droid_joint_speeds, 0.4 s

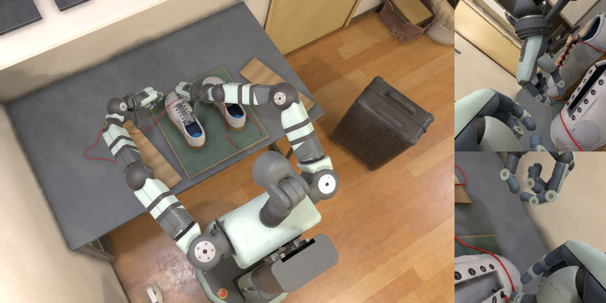R joints 117 8 45 79 25 3 -36, 646 -14 875, 13 4 -99, 90 42 14, 6, tips 12 26 104, 13 52 106, 5 37 62, -8 34 55. L joints 100 15 29 34 -44 -54 -45, 658 86 914, 5 -31 -95, -26 91 -31, 0, tips 15 -30 91, 16 -48 92, 5 -36 63, -8 -34 56. Torso joints 639. Base. Camera -30 280 2260, 27 -23 -94, -51 -86 6

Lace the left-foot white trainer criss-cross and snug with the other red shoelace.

[0.04, -0.47, 0.10, -0.21, 0.79, 0.01, 0.71, 0.92, 0.000, 0.000, 0.000, 0.000, 0.000, 0.000, 0.000, 0.000, 0.000, 0.000, 0.000, 0.000, 0.00, 0.00, 0.00, 0.00, 0.00, 0.00, 0.00, 1.00, 0.000, 0.000, 0.000, 0.000, 0.000, 0.000, 0.000, 0.000, 0.000, 0.000, 0.000, 0.000, 0.000, 0.000, 0.000, 0.000]
